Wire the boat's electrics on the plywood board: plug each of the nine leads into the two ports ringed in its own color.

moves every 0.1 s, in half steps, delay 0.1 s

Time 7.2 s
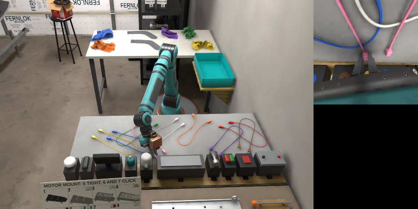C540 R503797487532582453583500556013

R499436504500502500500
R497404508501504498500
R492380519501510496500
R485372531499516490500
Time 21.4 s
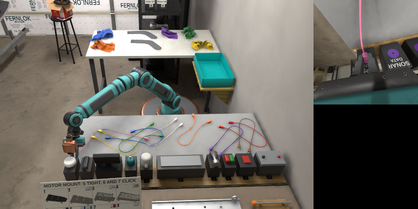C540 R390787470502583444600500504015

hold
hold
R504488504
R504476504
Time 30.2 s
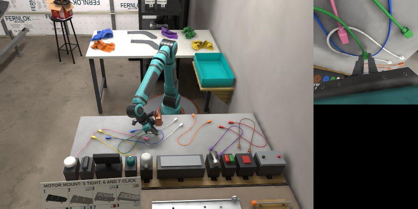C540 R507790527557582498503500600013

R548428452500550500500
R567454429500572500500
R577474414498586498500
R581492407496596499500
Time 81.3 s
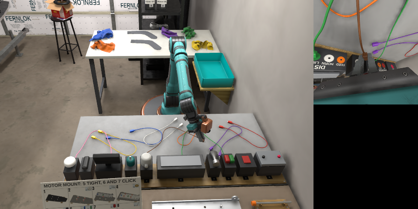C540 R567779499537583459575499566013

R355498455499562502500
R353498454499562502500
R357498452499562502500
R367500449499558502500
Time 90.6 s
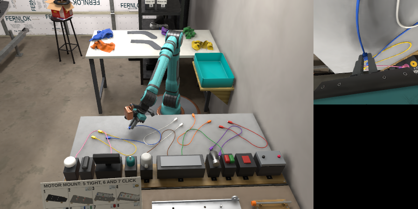C540 R464787537450583474547500412013

R580448437499462502500
R597474426499454502500
R606490418498450499500
R609498416498448499500
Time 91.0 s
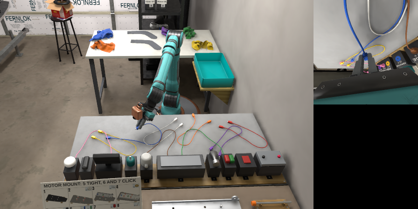C540 R481778523459582461570501428013

R609498417499446499500
R611500417499446498500
R612498419499446498500
R612500419497448499500
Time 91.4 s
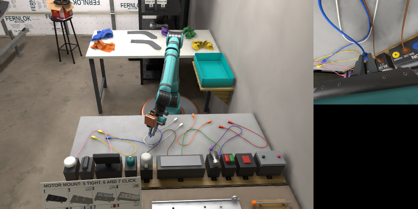C540 R502778508475583450590501456013

R611498417497448499500
R609498417497448499500
R604500415499450498500
R591504418500456498500
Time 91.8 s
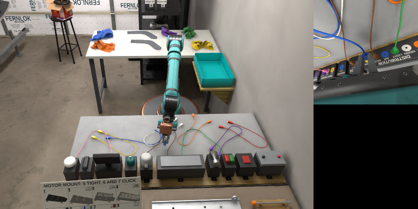C540 R522778492492582444599501488013

R566520429500468498500
R541534448498480498500
R522540470498490498500
R508532488
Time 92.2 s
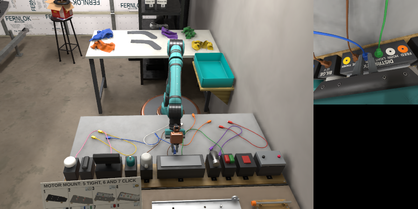C540 R532783481501582443600500503013

R500518498
hold
hold
hold
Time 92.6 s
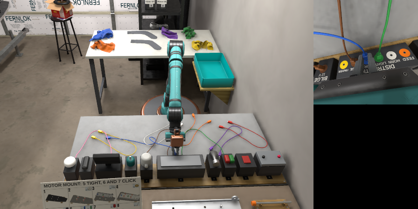C540 R532786480502582443600500504013

hold
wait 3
R498500498
R498502494
R498502490
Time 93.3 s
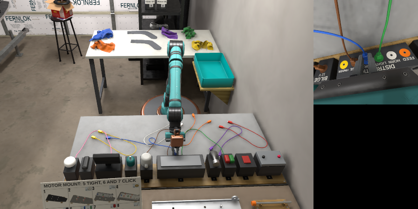C540 R532787480502582443600500504013

R498498488
R501496486
R501496484
R501498482
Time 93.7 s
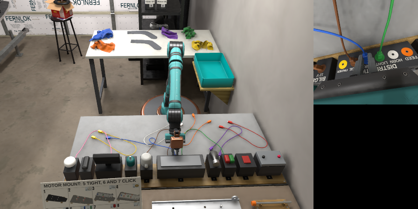C540 R532787477502582443600500504013

R501496480
R501496484
hold
R500498490
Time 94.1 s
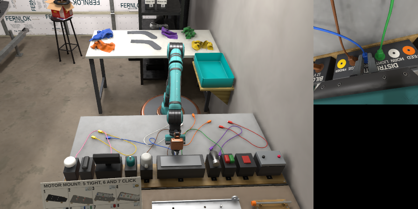C540 R532787476502583445600500504013

R500498494
R502498498
R502498502
R502498504
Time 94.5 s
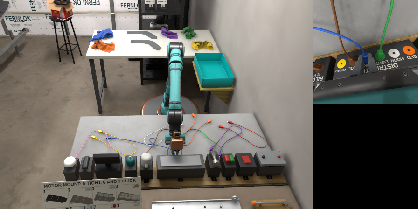C540 R532787476502583444600500504013

hold
hold
R500496502500500500519
hold
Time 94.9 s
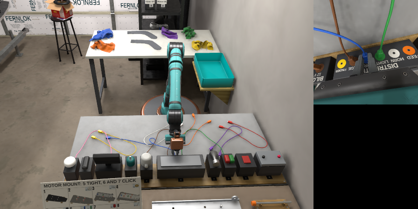C540 R532787476502582443600500504013

hold
hold
R500490502
R500474502
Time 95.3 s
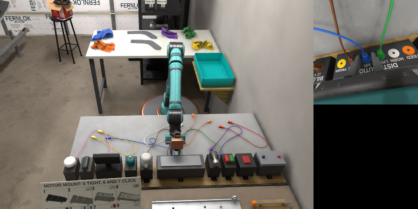C540 R532787476502582443600500504032

R494450510500502500500
R483422523500508500500
R458414545500520500500
R429424569500536500500
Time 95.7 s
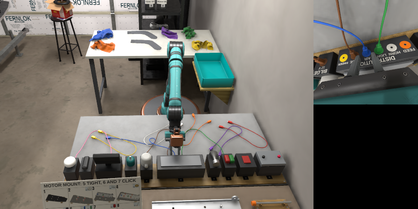C540 R531779477501582443600500502032

R400450590498550500500
R378472602498560502500
R366488608498566502500
R361498606501568502500
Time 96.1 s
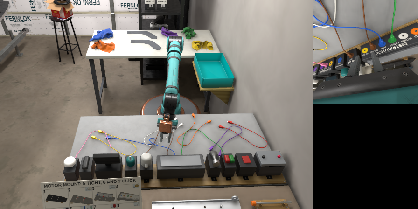C540 R514769492485582444596500474032

R363500599500568500500
R364500589501568502500
R364498574499570503500
R366498558500570503500
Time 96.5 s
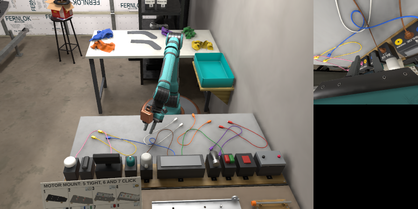C540 R485768512461582458573499432032

R367498542500570503500
R368498528500568503500
R370502518501568503500
R373506513501568503500
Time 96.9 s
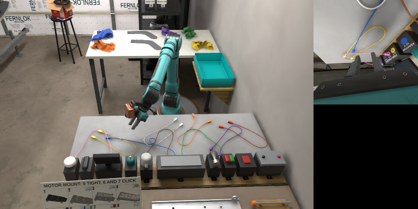C540 R460768520446581478537499407032

R384522508501564503500
R399546503502556502500
R426556498502542502500
R454548495502526502500
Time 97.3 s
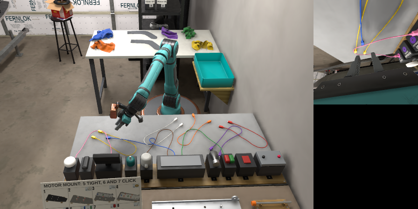C540 R440774521441581501498500400032

R480526495500512502500
R494510498
hold
hold
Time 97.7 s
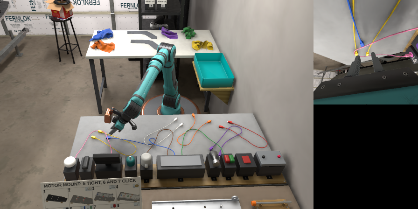C540 R435779520441581506490500401032

hold
hold
hold
R504496502
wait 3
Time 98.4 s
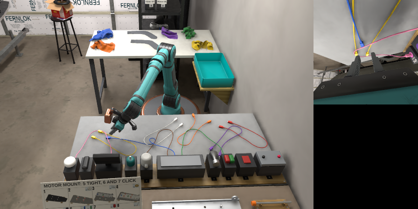C540 R435779520441581506490500400032

R502498504500500500490
R500498504
R499496508
R495496513500498500500
R496498517
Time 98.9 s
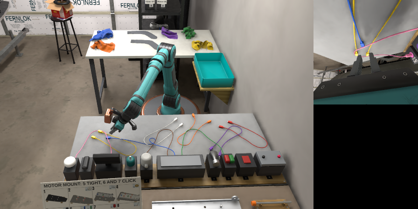C540 R435779520441581506490500400022

R495504515500498500500
R497522510500498500500
R499544506
R500568504
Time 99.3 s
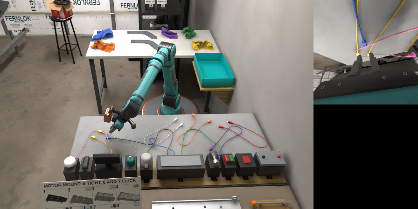C540 R434782523441581505492500400022

R502578502
R502564502
R502538502500500500504
R498516502
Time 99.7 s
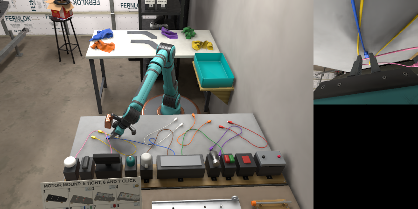C540 R434794523441581505492500400022

R492504503
R482500502
R476500504
R476500504
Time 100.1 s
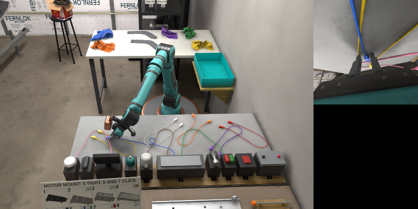C540 R431797523441581505492500400026

R484500503
hold
R496500502
hold
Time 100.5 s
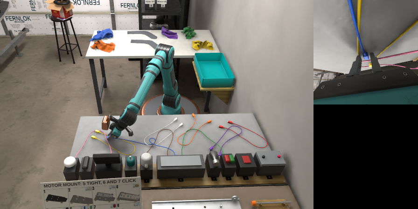C540 R429797523441581505492501400026

hold
hold
R502500502498500500474
hold
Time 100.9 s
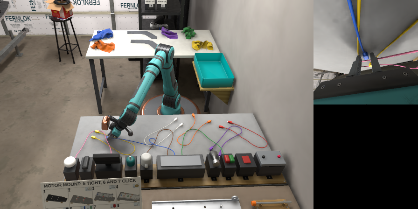C540 R429797523441581505492500400026

hold
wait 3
R512498501
R524498500
R540496499
